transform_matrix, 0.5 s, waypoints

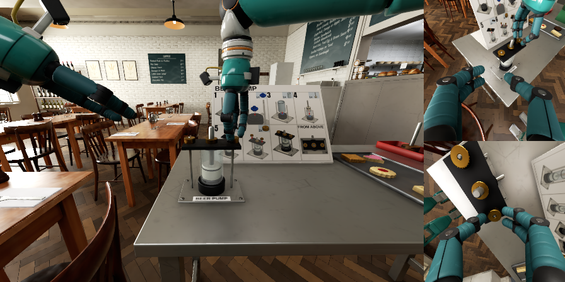R 542 -49 1000, 0 0 -100, 91 -41 0, 27, tips 0 -23 146, 12 21 146, -12 21 147. L 465 154 1057, 58 -55 -60, -68 -73 1, 33, tips 0 26 145, 12 -25 146, -12 -24 146. Base. Head 0 17. Camera 202 0 1085, 95 0 -30, 0 -100 0
right matrix: 0.411 0.912 0.000 0.542 0.912 -0.411 0.003 -0.049 0.002 -0.001 -1.000 1.000; gripper: 0.027; thumb: 0.000 -0.023 0.146; index: 0.012 0.021 0.146; middle: -0.012 0.021 0.147
left matrix: 0.442 -0.680 0.585 0.465 -0.400 -0.733 -0.550 0.154 0.803 0.010 -0.596 1.057; gripper: 0.033; thumb: 0.000 0.026 0.145; index: 0.012 -0.025 0.146; middle: -0.012 -0.024 0.146
base: 0.000 0.000 0.000
head: -0.001 0.301

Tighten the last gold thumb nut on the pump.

right matrix: -0.660 0.752 -0.002 0.542 0.752 0.660 0.001 -0.051 0.002 -0.001 -1.000 0.994; gripper: 0.017; thumb: 0.000 -0.018 0.146; index: 0.012 0.017 0.147; middle: -0.012 0.016 0.147
